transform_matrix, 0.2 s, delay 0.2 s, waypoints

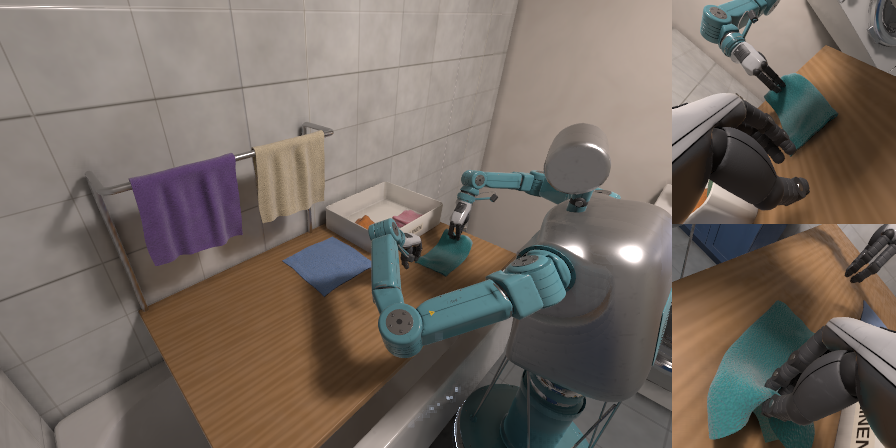R 465 -129 62, 0 -10 -99, -6 99 -10, 5, tips 13 30 126, 22 49 125, 4 51 126. L 462 170 102, 2 -20 -98, -8 98 -20, 28, tips 15 -25 124, 21 -68 125, 4 -69 125. Base. Camera -18 922 762, 64 -57 -51, -67 -74 -1
right matrix: -0.998 -0.056 0.005 0.465 -0.056 0.993 -0.102 -0.129 0.001 -0.102 -0.995 0.062; gripper: 0.005; thumb: 0.013 0.030 0.126; index: 0.022 0.049 0.125; middle: 0.004 0.051 0.126
left matrix: -0.997 -0.076 0.017 0.462 -0.078 0.976 -0.202 0.170 -0.001 -0.203 -0.979 0.102; gripper: 0.028; thumb: 0.015 -0.025 0.124; index: 0.021 -0.068 0.125; middle: 0.004 -0.069 0.125
base: 0.000 0.000 0.000

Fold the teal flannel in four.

right matrix: -0.998 -0.055 0.011 0.463 -0.056 0.966 -0.252 -0.104 0.003 -0.253 -0.968 0.083; gripper: 0.000; thumb: 0.016 0.045 0.122; index: 0.020 0.041 0.122; middle: 0.005 0.046 0.124
left matrix: -0.996 -0.084 0.019 0.463 -0.086 0.975 -0.204 0.171 -0.001 -0.204 -0.979 0.102; gripper: 0.029; index: 0.021 -0.069 0.125; middle: 0.004 -0.068 0.125
